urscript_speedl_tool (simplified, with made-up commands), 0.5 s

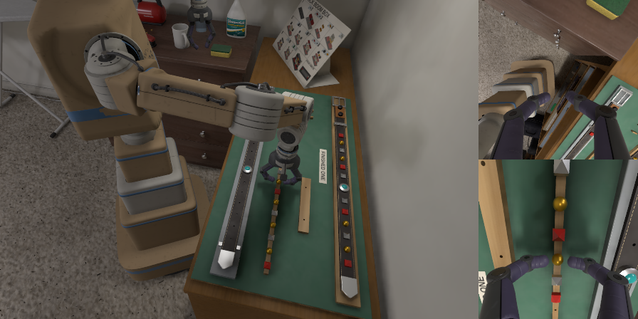R 162 731 531, 0 100 0, -98 0 20, 26, tips 0 -22 130, 0 21 130. L -126 544 1061, 0 100 0, 95 0 31, 25, tips 0 21 146, 0 -20 147. Base. Camera 757, 3 76 65, 100 -4 0

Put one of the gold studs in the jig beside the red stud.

right: speedl(in_tool([0.002, 0.001, 0.010, 0.00, 0.00, 0.00]), a=5)
right: rq_move(203)
right: set_thumb([0.000, 0.000, 0.000])
right: set_index([0.000, 0.000, 0.000])
left: speedl(in_tool([0.000, 0.001, 0.000, 0.00, 0.00, 0.00]), a=5)
left: rq_move(205)
left: set_thumb([0.000, 0.000, 0.000])
left: set_index([0.000, 0.000, 0.000])
set_base([0.000, 0.000, 0.000])
